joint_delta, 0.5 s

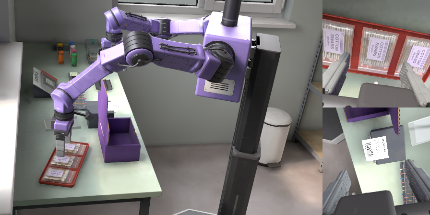R joints 73 15 115 88 -55 -135 3, 495 -2 263, -3 6 -100, 91 41 0, 94. L joints 111 31 18 75 -28 -51 30, 566 361 78, 0 0 -100, 12 -99 0, 86. Torso joints 830. Base. Camera 56 1720 1011, 11 -88 -46, -98 -18 11

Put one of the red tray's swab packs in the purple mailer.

R500501500501500500501500 L404480520427506533465500
